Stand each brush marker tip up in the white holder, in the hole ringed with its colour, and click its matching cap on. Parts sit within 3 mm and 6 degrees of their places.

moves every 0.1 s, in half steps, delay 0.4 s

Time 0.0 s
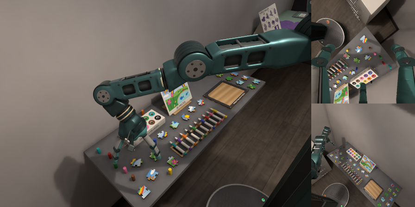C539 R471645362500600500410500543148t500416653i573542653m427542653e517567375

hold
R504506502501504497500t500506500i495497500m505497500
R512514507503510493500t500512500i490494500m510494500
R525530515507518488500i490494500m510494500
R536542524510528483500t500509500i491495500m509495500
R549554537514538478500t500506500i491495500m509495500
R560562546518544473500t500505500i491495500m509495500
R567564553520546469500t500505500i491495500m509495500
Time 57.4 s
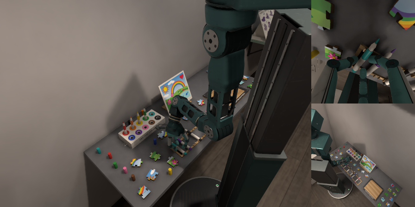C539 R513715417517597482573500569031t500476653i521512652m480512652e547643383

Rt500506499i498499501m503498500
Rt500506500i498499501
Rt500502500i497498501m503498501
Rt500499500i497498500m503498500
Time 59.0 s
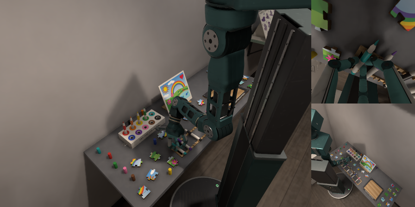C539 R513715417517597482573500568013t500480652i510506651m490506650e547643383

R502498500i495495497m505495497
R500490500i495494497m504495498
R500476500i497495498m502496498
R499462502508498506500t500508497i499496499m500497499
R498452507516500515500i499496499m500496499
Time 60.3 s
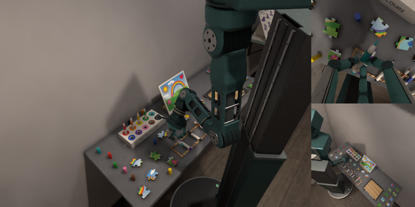C539 R508699426490599508572502569014t500480652i511506651m489506651e550641372

R450482589533500533500t500512494i497493497m502494497
R452484588533500535500t500513494i496492496m503493497
R452488588536500536500t500511495i497492497m503493498
R452490586536498538500i497492497m502493498
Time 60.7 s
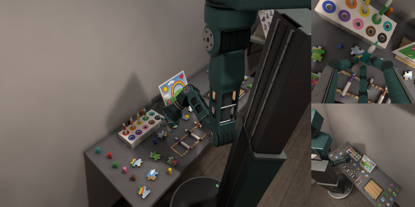C539 R497693446466589532572502570014t500480652i511506651m489506651e547642377

R455498577539498540500i497493497m502493498
R464504563538500538500i498492498m502493498
R477514541533500533500i498492498m502493498
R489518521525500527500i498492498m502493498
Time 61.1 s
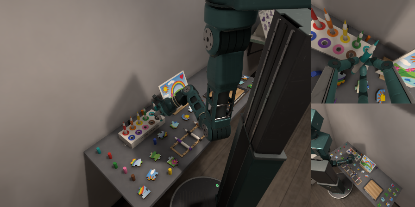C539 R486690465446567551571503571013t500480652i511506651m489506650e544643385

R496520507517500518500t500510496i499494498m500494499
R499518502511500510500t500508497i500495499m499496500
Ri500495499m499496500
Rt500510496i500495499m500495499
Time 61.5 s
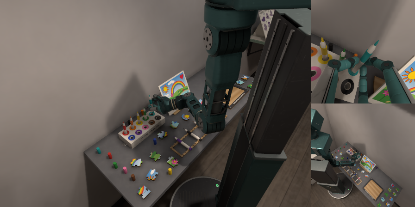C539 R479690477432537564569503572014t500480652i511506651m489506651e542644394

Ri500495499m500495499
Ri500495499m500495499
Ri499495499m500495499
Rt500509496i499495499m500495499
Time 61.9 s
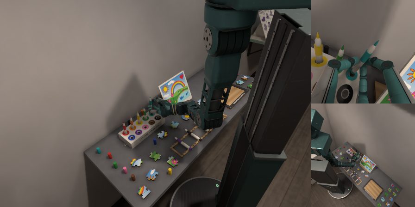C539 R478693478430528566569503572014t500480652i511506651m489507651e542643396

Ri499495499m500495499
Ri499495498m500495499
R500502500t500510496i499495498m500495499
R501510498500500498500i499495498m500495499
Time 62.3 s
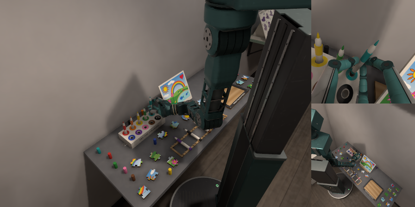C539 R478693478430528566569503572014t500480652i511507651m489507651e542643396

R501516496t500509496i500495499m500495499
R501522496500500498500i500495499m500495499
R500526498i500495499m500495499
R500524500t500510496i499495499m500495499
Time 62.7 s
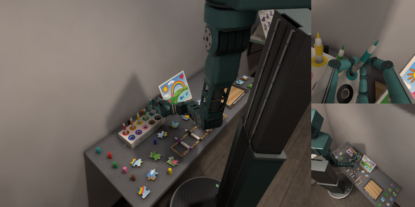C539 R478693477430528566569503572014t500480652i511506651m489507651e542643397

R500522500i499495499m500495499
R500514500i499495499m500495499
Ri499495499m500495499
Rt500509496i499495499m500495499
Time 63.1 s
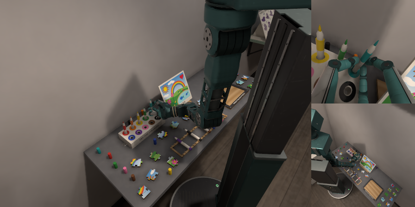C539 R479698477431529566569502572014t500480652i511506651m489507651e541643399

Ri499495499m500495499
Rt500507497i499496499m500496499
R500502500t500502499i500499500m500499500
Rt500499500i501500500m499500500
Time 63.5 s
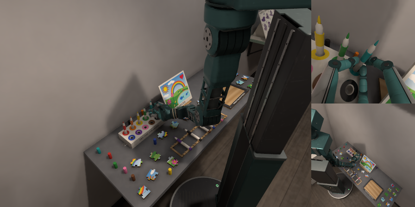C539 R479700477431529566569502572014t500480652i511506651m489507651e541643400

R500500500t500499500i501501500m498501500
R500496500t500499500i502501500
R500494500t500498499i503502500m497502500
R500492500t500495499i507504500m492505500
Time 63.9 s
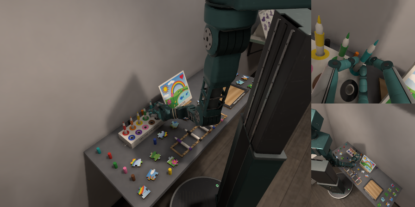C539 R479700477431529566569502572015t500478652i511507652m489506651e541643401

R502492500t500495500i508505501m491505501
R503492495t500497501i507504501
R508492492t500501501i505503501
R512490489t500502500m498501501
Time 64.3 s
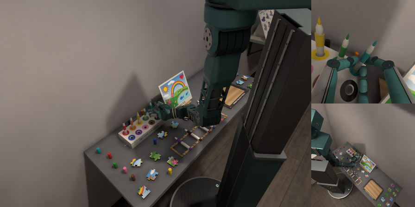C539 R479699477431530566569502572022t500476652i514508652m486508651e541643400

R515488486
R515490484
R510494489
hold
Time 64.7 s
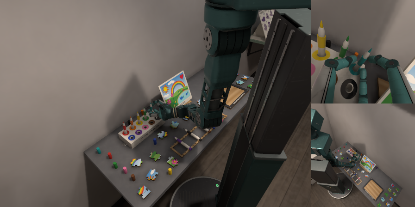C539 R480698476431530566569502572034t500474653i521512653m479512652e542643397

hold
hold
hold
R500496500495504497500t500502500i498499500m502499500
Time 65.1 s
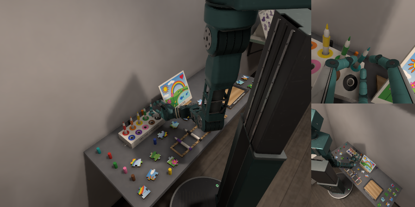C539 R482696473431530566569502572034t500475652i522513653m478513652e542644393

R502490500490508494500t500503499i495497498m504498498
R509486496481514488500t500501500i499499500m501499500
R519484493471522484500
R539484490465528482500
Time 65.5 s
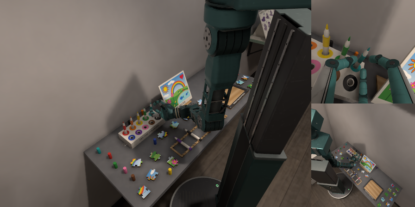C539 R482696474432531566570502571034t500475652i522513653m478513652e543644393

R559490487458534480500
R581498484455536476500
R594504481452536475500
R604510480455536476500
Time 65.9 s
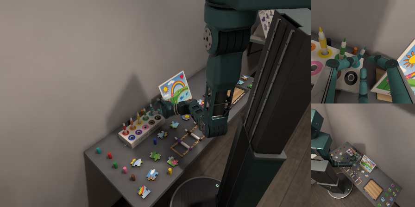C539 R487694472445550567580507560031t500476652i520512652m479512652e544643383

R606514480457534476500
R606514480457532478500
R606512480457532478500
R608512479457532478500
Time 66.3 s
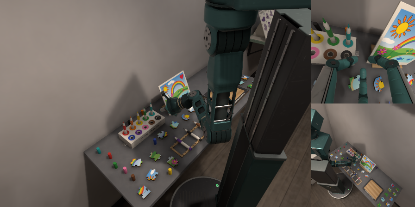C539 R506695468472577557593508535031t500476652i520512653m479512652e544642376

R608514479457534476500
R607514482454534474500
R601516483452536475500
R587518486452536475500
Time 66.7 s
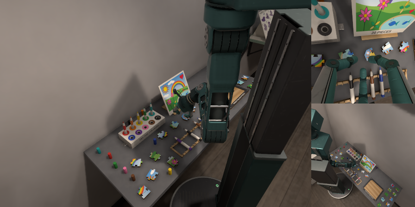C539 R529698463496594535599500512031t500476652i520512653m479512652e542643380

R572520490452536475500
R548522494457532476500
R528522497464526480500
R512522499476516487500
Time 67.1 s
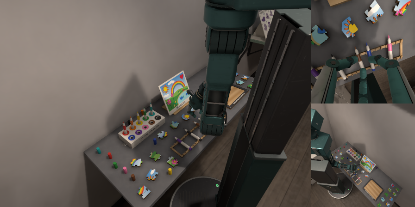C539 R550701458518598501598483489031t500476652i520512653m479512652e543644391

R504520501488508493500
R500512500495504497500
hold
hold
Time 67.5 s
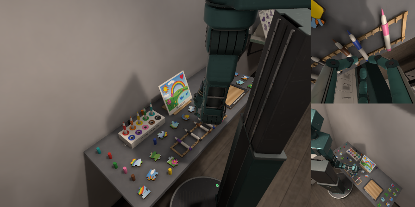C539 R558705457528592472591465478031t500476652i520512653m479512652e545643404

hold
hold
R499510502
R497520503
R497528503
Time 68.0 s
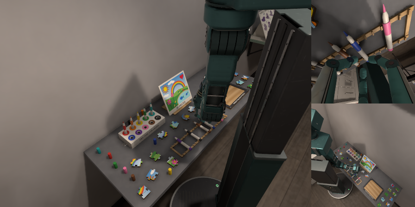C539 R558707457529591469590463477031t500476652i520512653m479512652e546642406

R498530500
R498530500
R500524498
R500514500
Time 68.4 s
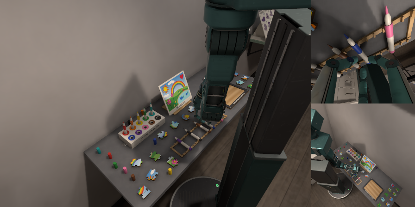C539 R558710457529591469590463477031t500476652i520512653m479512652e546642406

hold
Rt500499501
Rt500500501i497499500m502499500
Rt500503501i496497500m504498500
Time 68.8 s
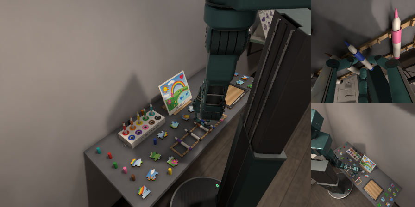C539 R557715457529591469590463477030t500477652i520512653m479512652e546642407

hold
Rt500503501i495497500m504498500
Rt500504501i495497500m504498500
Rt500499501i499500500m504498500
Rt500498500m504497500
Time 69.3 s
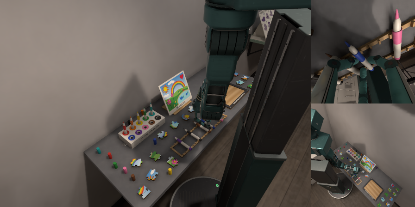C539 R557715457529591469590464477024t500481652i517510653m482510652e546642407

Rm505497500
Rt500502499i496497498m502499499
Rt500506498i491495496m505497497
Rt500510496i486492493m510494493
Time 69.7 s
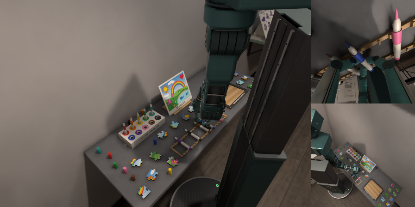C539 R558715457529591470590464477020t500482653i517510653m486508653e546642407

Rt500509497
Rt500507497
Rt500504499i489494495m507496497
Rt500504498m506497497
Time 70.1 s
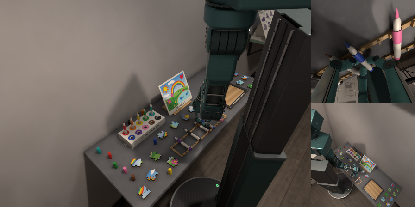C539 R558715457529591469590463477017t500484652i516509653m487507652e546642407

hold
Ri488494494m506497497
R500498500
R500486500
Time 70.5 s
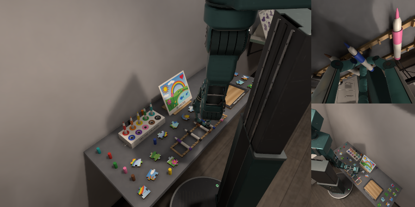C539 R558715457529591469590463477015t500485652i516509653m488507651e546642407

R500474500500500502500
R497462497507496511500i487494494m506498497
R492456494514492521500i487494494m506498497
R477454489519490534500t500505498i487494494m507498497
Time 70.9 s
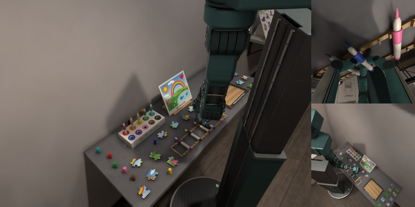C539 R558714457529591469590463477015t500485651i516509653m488507651e546642407

R459454485523486544500t500506497i486493493m508497496
R435458479529484548500t500507497i484492492m509497496
R415464474529484550500t500508497i484492492m510497496
R402472469527484549500i484492492m510497496
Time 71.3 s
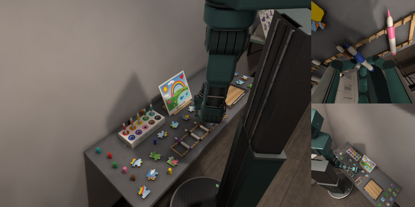C539 R555706456517596479595479479015t500485651i516509653m488507651e546643401

R395478469526484547500i484493492m510497496
R393484467525486543500i484493492m509498495
R391486468523488542500i484493492m509498495
R391488469520488540500i484493492m509498496
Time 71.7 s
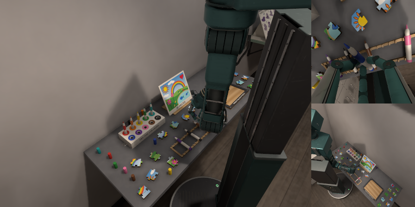C539 R538698452484599499598516490014t500486652i516509653m489507652e542644389

R391488469522488540500i483493492m509498496
R391490470522488538500i483493492m509499496
R391492468522488538500i483493492m509499496
R391492468522486540500i483493491m509499496
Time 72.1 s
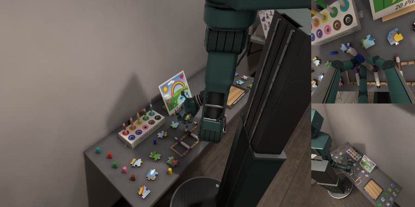C539 R515695446456589512590544504014t500486652i516509653m489506651e539642377

R391492470522486540500i483493491m509499496
R391494470523486542500i483493491m509499496
R391494470523488542500i483493491m509500496
R392496471518490532500i483493491m509500496
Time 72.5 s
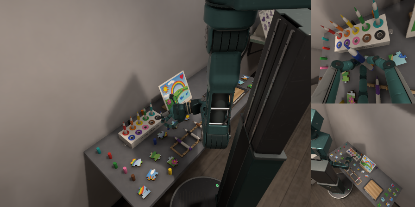C539 R491692440433571519574564520014t500486652i516509653m489506651e543641369

R392498473512492522500i483493491m509500496
R403504475505496513500i483493491m509500496
R418512477i483493491m509500496
R449522484i483493491m509500496
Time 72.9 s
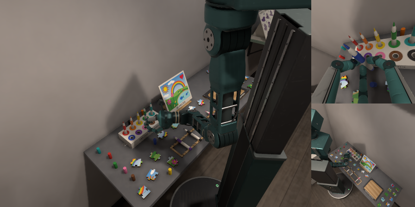C539 R468690434415548522553577537014t500486652i516509653m489506651e550642375

R475524492i483493491m509500496
R491518496t500505497i484494493m507500497
Rt500504498i486496494m505500498
Ri486496494m505500498
